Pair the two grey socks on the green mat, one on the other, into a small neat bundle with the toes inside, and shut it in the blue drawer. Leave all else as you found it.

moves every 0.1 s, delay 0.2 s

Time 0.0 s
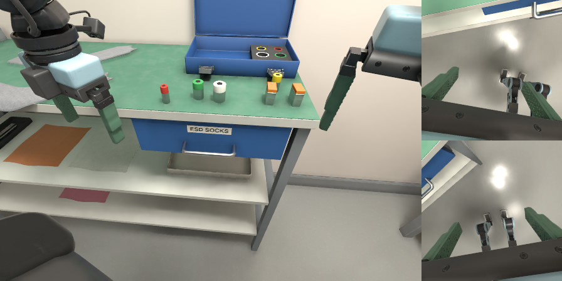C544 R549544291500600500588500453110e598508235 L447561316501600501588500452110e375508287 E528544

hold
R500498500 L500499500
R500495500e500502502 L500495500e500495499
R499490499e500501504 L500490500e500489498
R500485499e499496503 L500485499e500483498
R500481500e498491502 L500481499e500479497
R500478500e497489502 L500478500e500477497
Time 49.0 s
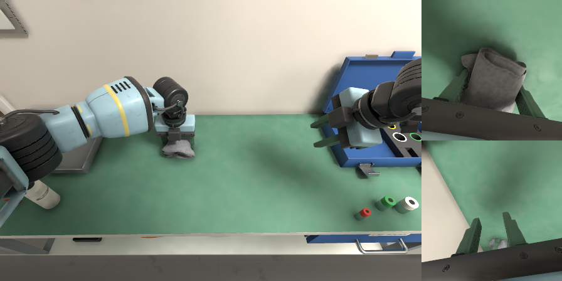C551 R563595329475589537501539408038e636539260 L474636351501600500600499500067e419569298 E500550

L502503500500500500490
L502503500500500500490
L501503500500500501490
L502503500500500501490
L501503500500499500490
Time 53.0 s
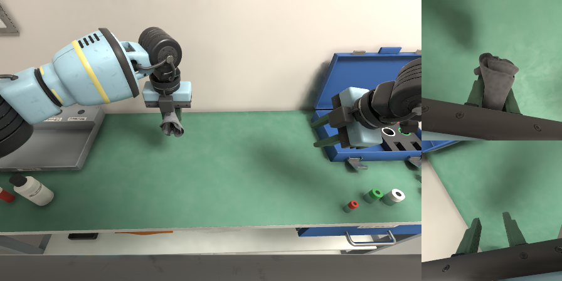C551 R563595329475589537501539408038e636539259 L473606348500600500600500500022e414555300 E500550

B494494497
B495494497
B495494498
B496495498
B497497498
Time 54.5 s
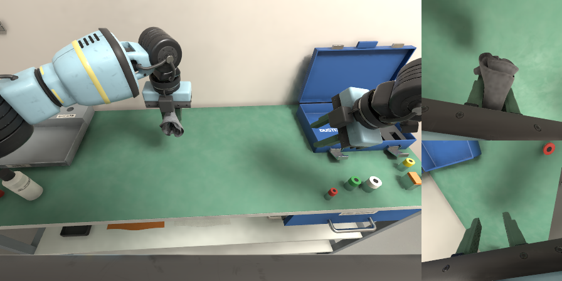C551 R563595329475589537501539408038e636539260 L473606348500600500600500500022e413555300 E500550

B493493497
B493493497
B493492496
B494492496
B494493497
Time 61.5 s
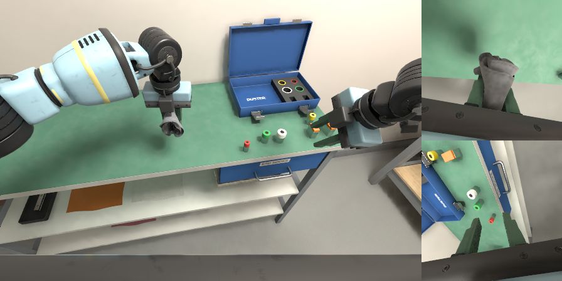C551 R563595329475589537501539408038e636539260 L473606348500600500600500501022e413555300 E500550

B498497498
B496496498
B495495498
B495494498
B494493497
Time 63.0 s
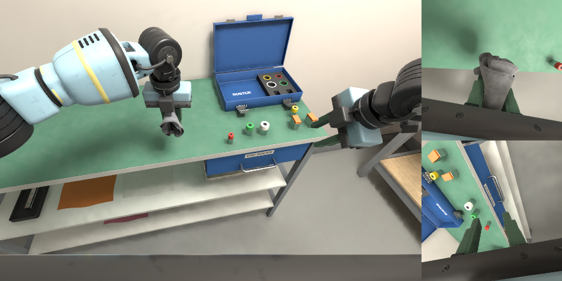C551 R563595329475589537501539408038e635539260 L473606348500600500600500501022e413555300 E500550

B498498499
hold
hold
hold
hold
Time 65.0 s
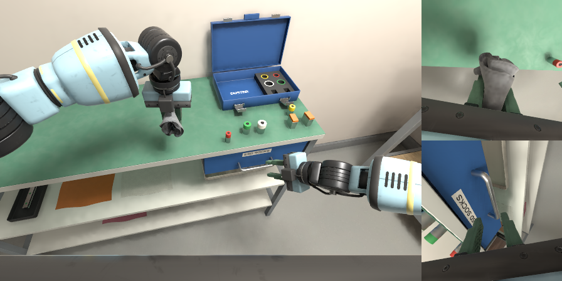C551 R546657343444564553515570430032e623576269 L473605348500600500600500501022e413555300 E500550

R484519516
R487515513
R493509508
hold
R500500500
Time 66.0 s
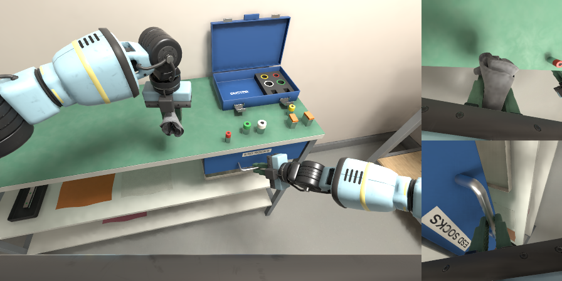C551 R540664350444564553514570430012e613584275 L473606348500600500600500501022e413555300 E500550

hold
R503503485
R505503471
R507502460
R508502455e520517456
R508502454e518517451
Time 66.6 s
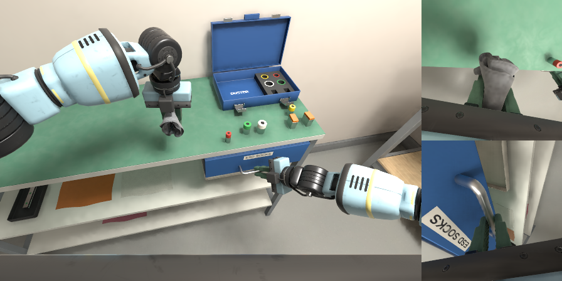C551 R541664342445564554514571431012e619588265 L473606348500600500600500501022e413555299 E500550

R508501454e515513452
R508501453e513509453
R508501453e511506453
R508501454e509503454
R508500454e508500455
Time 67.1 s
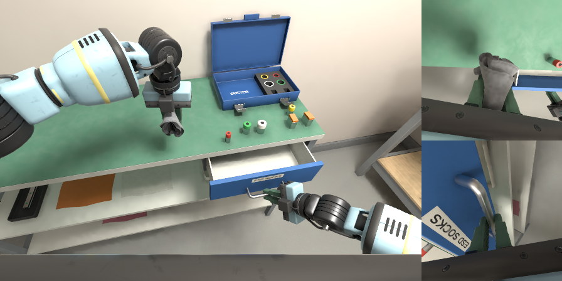C551 R547664316446564554514571431012e626596238 L473606348500600500600500501022e413555300 E500550

R507500455e507497457
R507500459500499501500e505495461
R505500465e503494468
R504499473e502494476
R502499485
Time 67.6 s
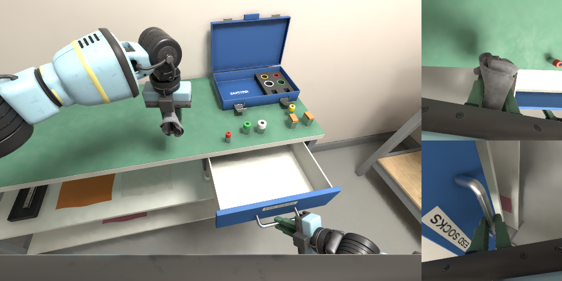C551 R551664296445564554514571431012e629595214 L473606348500600500600500501022e413555300 E500550

hold
R499499499
hold
L503501499
L516503494500499497500
L531506488501497494500
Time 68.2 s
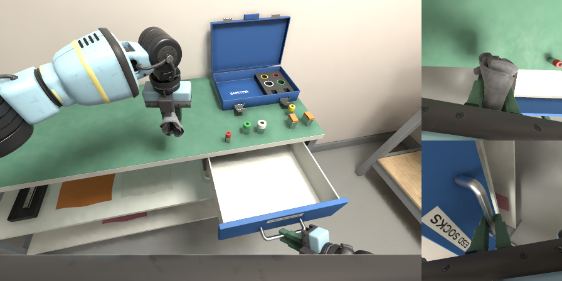C551 R552664291445564554514571431012e629594210 L473606348500600500600500501022e413555300 E500550

L542509483501496492500
L548510481501496492500
L551511481501496492500
L552510480501496491500
L551510480501496491500
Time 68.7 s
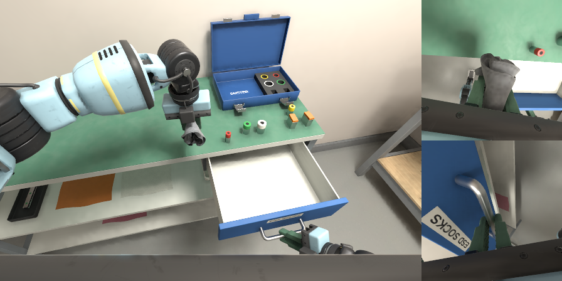C551 R552664291445564554514571431012e629594211 L496610339512599502599487508022e421560301 E500550

L550511481501496492500
L549516481501496492500
L546522482501496492500
L535534486501496492500
L523544491501496492500
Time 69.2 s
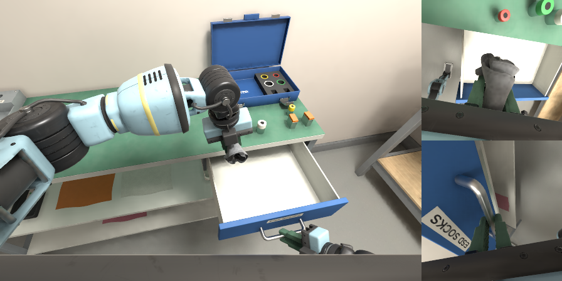C551 R552664291445564554514571430012e629594211 L520617330525597504596474514021e435568300 E500550

L511551495501497494500
L503553498
L499554500
L499553500
L499548499
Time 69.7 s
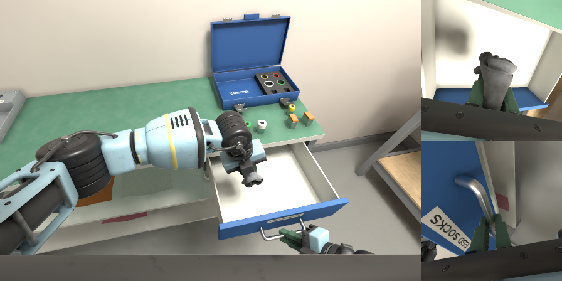C551 R552664291445564554514570430012e629594211 L529645327534594506592466519021e440583294 E500550

L499541499
L499531500
L499522500
L499511500
hold
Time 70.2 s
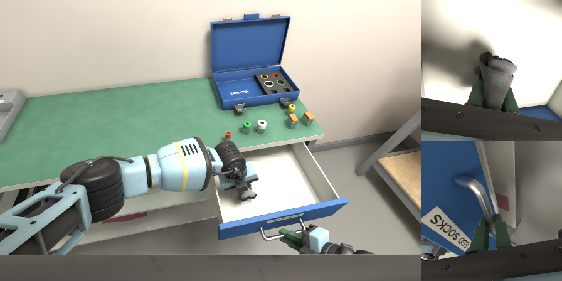C551 R552664291445564554514570430012e629594211 L529664327534594507592466519021e445591289 E500550

hold
L500500500
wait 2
L500497500500500500527
L500495500500500500540
L500495500500500500540
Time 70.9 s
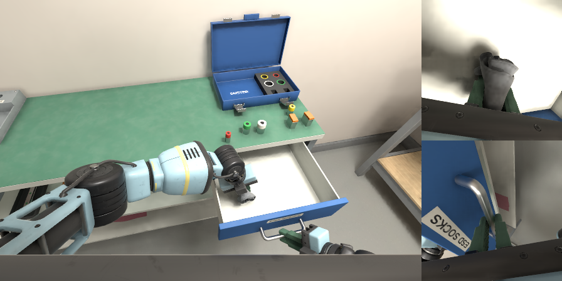C551 R552664291445564554514571430012e629594211 L529666327533594507592466519033e445591289 E500550

L499494500500500500533
L497482500
L496467500
L495456499
L494450499
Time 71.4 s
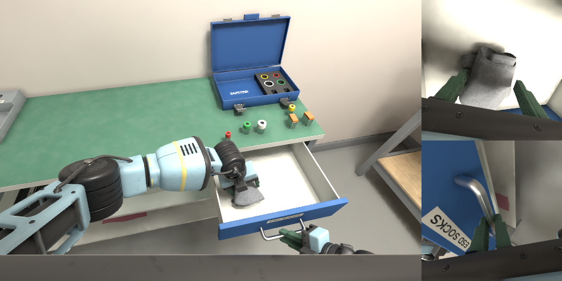C551 R552664291445564554514571431012e629594211 L528657327533594507592466518080e441588292 E500550

L493448499
L491448498499501502500e488478510
L483451496499503506500
L474455493499505509500
L462465490498506511500
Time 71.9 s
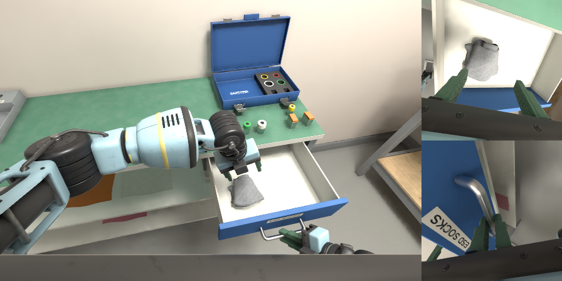C551 R552664291445564554514571430012e629594211 L523630325530595506594469517080e433576298 E500550

L454475487498506512500
L450482486498506512500
L451485486498507511500
L458488488498507511500
L466491491498506511500
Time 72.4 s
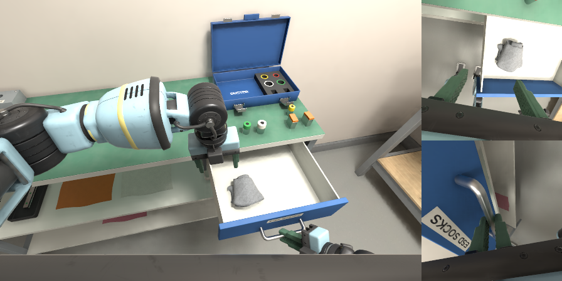C551 R552664291445564554514571431012e629594211 L500616319511599502599489506080e419564299 E500550

L481495495498503507500
L493499498499501503500
hold
hold
hold
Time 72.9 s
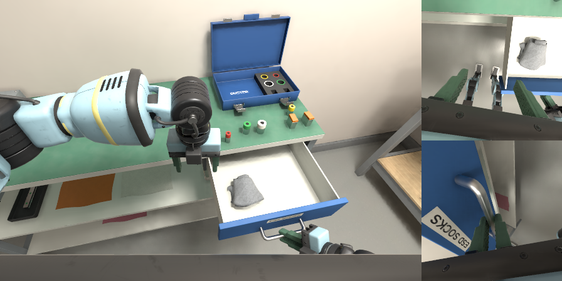C551 R552664291445564554514571430012e629594211 L490614316500600500600500501080e415561299 E500550

hold
R496500515e495508509
R492500531e491515520
R490500542
R490500545
R489500547
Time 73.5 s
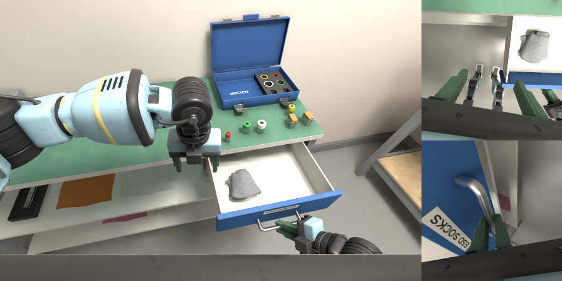C551 R550664302445564553514570430012e626599219 L490614316500600500600500501080e415561299 E500550

R489500547
R489500546
R489500546
R489500547
R490501546
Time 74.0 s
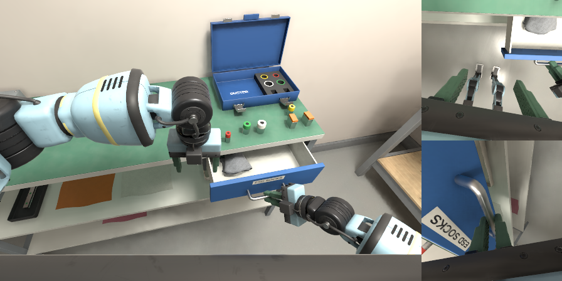C551 R545664327444564553514570430012e618604239 L491614316500600500600500501080e415561299 E500550

R490501543500500499500
R491500538
R493501529
R495500521
R497500511
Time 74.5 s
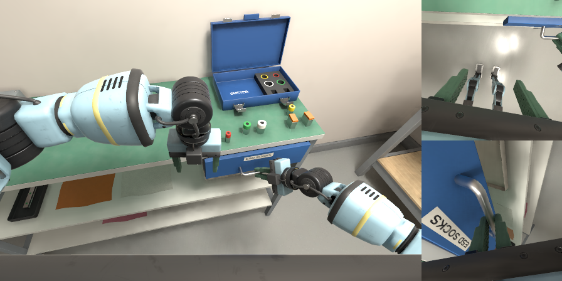C551 R540664348444564553514570430012e609605255 L491614316500600500600500501080e415561299 E500550

hold
hold
hold
hold
R498500503501500499516
hold
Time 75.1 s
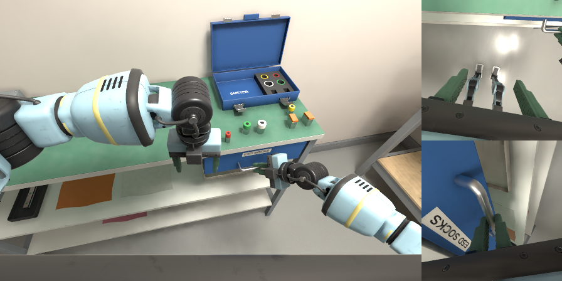C551 R540664350444564553514570430012e607605257 L491614316500600500600500501080e415561299 E500550

hold
hold
R506496495
R513488487
R520479481
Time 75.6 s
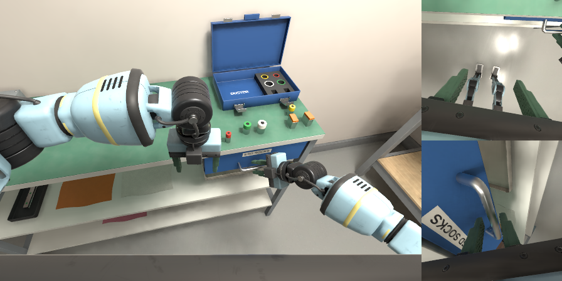C551 R541662349445564553515570430028e608605257 L491614316500600500600500501080e415561299 E500550

R523471476
R524465476500500501521
R522463478
R518464481500500500537
R515469485
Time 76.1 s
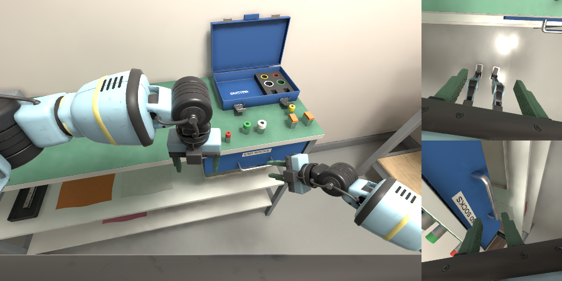C551 R552647338445564553514570430048e624595246 L491614316500600500600500501080e415561299 E500550

R510479490
R505490496
hold
hold
hold
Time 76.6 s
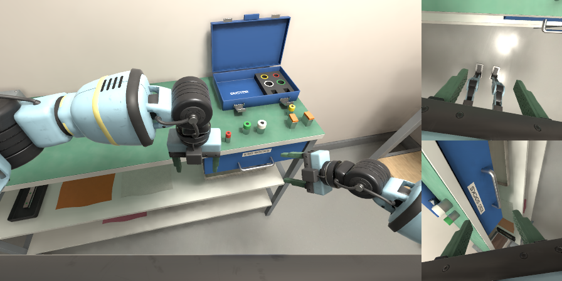C551 R557638333445564554514570430070e631588242 L491614316500600500600500501080e415561299 E500550

hold
hold
hold
hold
hold
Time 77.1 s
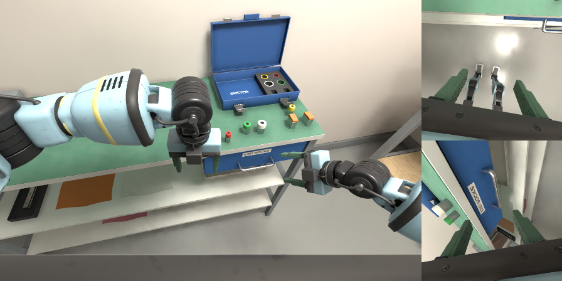C551 R556638333445564554514570431070e630588242 L491614316500600500600500501080e415561299 E500550

hold
hold
hold
hold
hold
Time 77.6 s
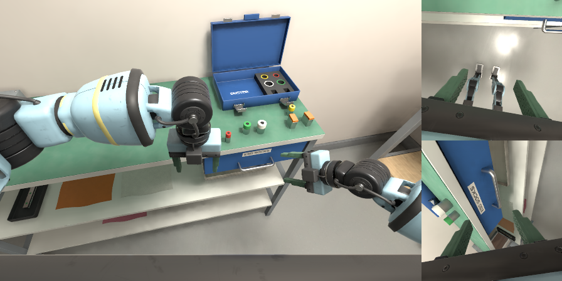C551 R556638333445564554514570431070e630588242 L491614316500600500600500501080e415561299 E500550

done
